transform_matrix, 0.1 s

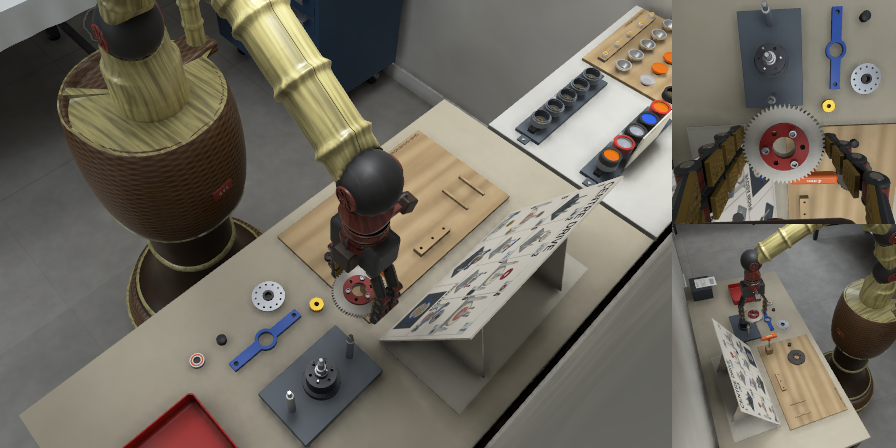R 674 -126 202, 0 1 -100, -99 14 0, 87. Base. Camera 908 -507 1039, -34 45 -83, 79 61 1
matrix: -0.145 -0.989 -0.004 0.674 -0.989 0.145 0.005 -0.126 -0.005 0.004 -1.000 0.202; gripper: 0.087
base: 0.000 0.000 0.000

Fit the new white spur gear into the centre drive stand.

matrix: -0.145 -0.989 0.000 0.676 -0.989 0.145 -0.003 -0.181 0.003 0.000 -1.000 0.182; gripper: 0.078
